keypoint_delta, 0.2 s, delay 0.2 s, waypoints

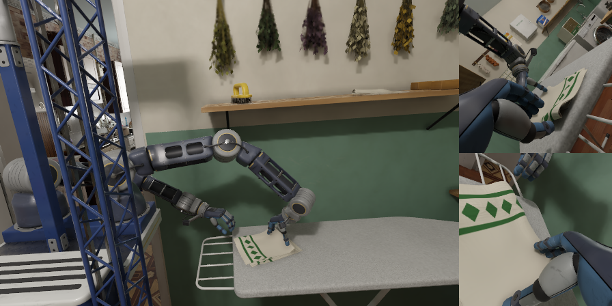R 149 561 862, -2 100 2, -55 -3 84, 81, tips 12 -10 103, 17 85 105, 3 90 105, -11 90 102. L -45 540 900, 53 81 -25, -73 59 35, 23, tips 12 -22 104, 18 -57 105, 3 -57 105, -10 -57 102. Camera 1470, -2 24 97, 100 7 0

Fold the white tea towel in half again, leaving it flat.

R518504507501500499501501499t500500500i500504498m500500500r500500500 L500500500497503501504497498t500500500i500500500m500500500r500500499
